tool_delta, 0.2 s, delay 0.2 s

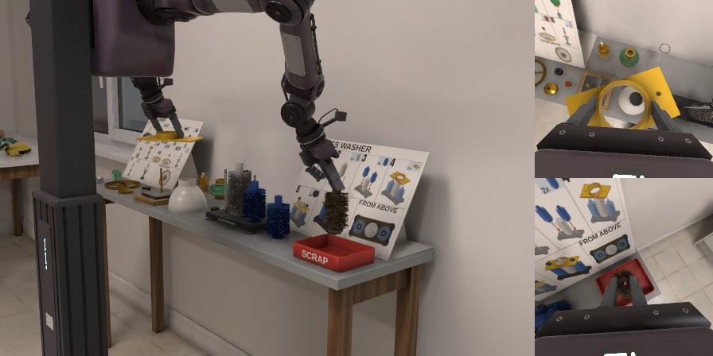R 171 284 1464, 47 87 13, 28 -1 -96, 21. L -325 221 2020, 32 87 37, 76 0 -65, 93. Base. Camera 1221, 0 18 98, 100 -1 0

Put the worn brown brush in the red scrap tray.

R491498512501500500489 L500500499500500500485
